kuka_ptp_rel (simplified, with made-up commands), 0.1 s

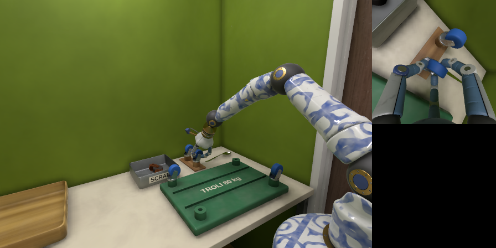R joints 34 53 31 81 124 -23 -63, 728 -172 81, 55 -12 -82, -6 -99 11, 34, tips 0 -22 149, 23 13 148, -23 14 149. Torso joints 492. Base. Camera 63 504 486, 72 -65 -25, -68 -73 -4

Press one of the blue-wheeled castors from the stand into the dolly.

PTP_REL {A1 0.64, A2 -0.72, A3 1.12, A4 -0.03, A5 0.63, A6 -1.10, A7 -0.85}
GRIP(17.9)
SET_thumb({thumb_x 0.0, thumb_y 5.1, thumb_z -3.6})
SET_index({index_x -8.0, index_y -4.0, index_z -4.6})
SET_middle({middle_x 8.0, middle_y -4.9, middle_z -4.5})
